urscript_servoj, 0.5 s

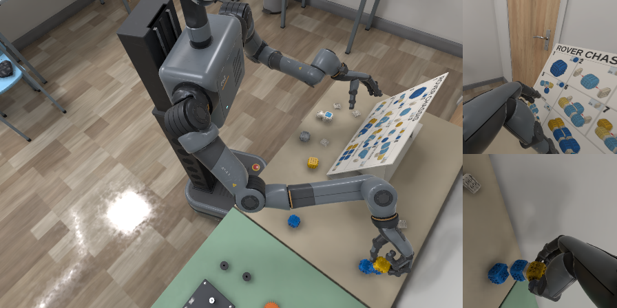R joints 37 24 -21 72 -15 -84 19, 684 -373 119, -15 -62 -77, 97 -22 -1, 32, tips 18 21 123, 26 70 124, 6 70 125, -14 42 56. L joints 0 32 -22 125 -4 -67 98, 569 201 136, 48 -47 -74, -71 -71 -1, 96, tips 17 13 122, 29 -106 123, 6 -107 125, -18 -107 121. Torso joints 608. Base. Camera 404 -598 1003, -25 44 -86, 94 32 -11
servoj([0.6401, 0.4176, -0.3582, 1.2512, -0.2656, -1.4592, 0.3280]) # right
rq_move(169) # right
set_thumb([0.018, 0.021, 0.123]) # right
set_index([0.026, 0.070, 0.124]) # right
set_middle([0.006, 0.070, 0.125]) # right
set_ring([-0.014, 0.042, 0.056]) # right
servoj([0.0024, 0.5551, -0.3900, 2.1793, -0.0642, -1.1648, 1.7104]) # left
rq_move(0) # left
set_thumb([0.017, 0.013, 0.122]) # left
set_index([0.029, -0.106, 0.123]) # left
set_middle([0.006, -0.107, 0.125]) # left
set_ring([-0.018, -0.107, 0.121]) # left
set_torso([0.608])
set_base([0.000, 0.000, 0.0000])

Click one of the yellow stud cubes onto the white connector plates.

servoj([0.5910, 0.4226, -0.3587, 1.3279, -0.2730, -1.4886, 0.3021]) # right
rq_move(209) # right
set_thumb([0.020, 0.055, 0.112]) # right
set_index([0.025, 0.053, 0.119]) # right
set_middle([0.006, 0.054, 0.119]) # right
set_ring([-0.013, 0.042, 0.056]) # right
set_base([0.000, 0.000, 0.0003])
